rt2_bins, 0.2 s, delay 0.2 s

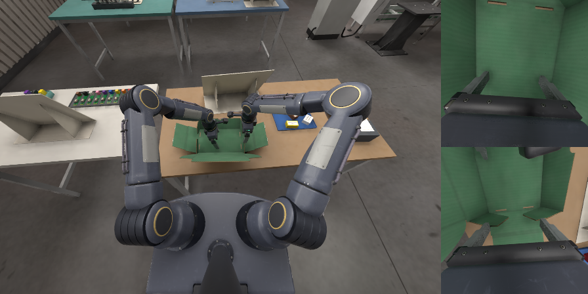R 520 -133 107, 8 -1 -100, 100 1 8, 110. L 528 20 17, 0 -26 -97, -100 -1 0, 110. Base. Head 0 60. Camera 38 0 775, 50 0 -87, 0 -100 0

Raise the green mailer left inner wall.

0 128 128 123 128 129 128 116 128 128 128 128 128 128 0 128 128 128 128 128
